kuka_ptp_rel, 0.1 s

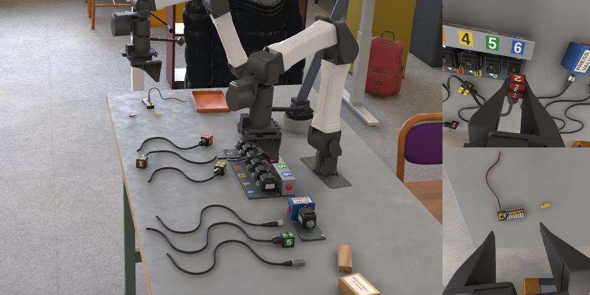R joints 1 24 76 79 91 -1, 397 -297 115, 1 -2 -100, -3 100 -2, 75. L joints -15 -4 109 74 90 -25, 264 375 117, 1 0 -100, 17 99 0, 27. Camera 1035 1943 944, -33 -84 -42, -94 35 4

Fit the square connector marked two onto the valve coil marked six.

L: PTP_REL {A1 0.00, A2 -0.01, A3 0.60, A4 -0.58, A5 0.00, A6 0.00}
L: GRIP(17.3)
